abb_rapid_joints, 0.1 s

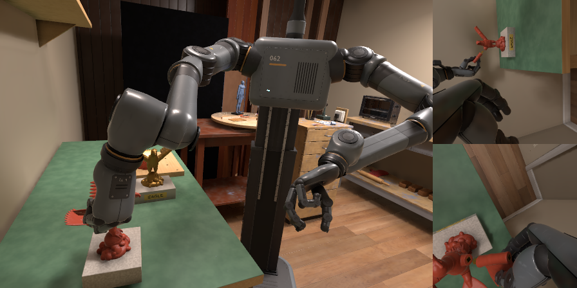R joints 75 34 -90 34 81 -75 -31, 680 -406 201, -36 -72 -59, 54 35 -77, 2, tips 17 36 123, 24 57 124, 6 53 125, -14 43 56. L joints 49 50 -83 105 -7 -29 17, 588 15 177, 76 8 -65, -9 100 1, 35, tips 17 -21 123, 26 -73 124, 6 -72 124, -13 -40 67. Torso joints 801. Base. Camera 1063 -147 476, -95 -11 -29, -13 99 7
T_ROB_R: MoveAbsJ [74.6,34.5,-90.1,33.5,80.7,-74.5,-31.3], vmax, fine, tool0;
T_ROB_R: g_MoveTo 2.3;
T_ROB_R: Set_thumb [17.0,36.0,122.8];
T_ROB_R: Set_index [24.4,56.8,124.4];
T_ROB_R: Set_middle [5.6,52.8,124.6];
T_ROB_R: Set_ring [-13.6,43.3,56.1];
T_ROB_L: MoveAbsJ [48.9,50.5,-82.8,105.0,-6.8,-28.8,16.6], vmax, fine, tool0;
T_ROB_L: g_MoveTo 34.8;
T_ROB_L: Set_thumb [16.9,-21.1,123.3];
T_ROB_L: Set_index [25.9,-72.5,124.4];
T_ROB_L: Set_middle [5.6,-72.3,124.3];
T_ROB_L: Set_ring [-13.1,-40.0,66.7];
Set_torso [800.9];
Set_base [0.0,0.0,0.0];

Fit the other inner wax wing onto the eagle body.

T_ROB_R: MoveAbsJ [74.1,36.2,-90.2,36.9,80.1,-74.4,-29.6], vmax, fine, tool0;
T_ROB_R: g_MoveTo 0.0;
T_ROB_R: Set_thumb [19.0,53.9,115.7];
T_ROB_R: Set_index [23.4,47.4,120.5];
T_ROB_R: Set_middle [5.6,42.6,118.9];
T_ROB_R: Set_ring [-13.5,43.3,56.0];
T_ROB_L: g_MoveTo 34.7;
T_ROB_L: Set_thumb [17.0,-21.4,123.3];
T_ROB_L: Set_index [25.8,-72.6,124.4];
T_ROB_L: Set_ring [-13.2,-40.0,66.8];
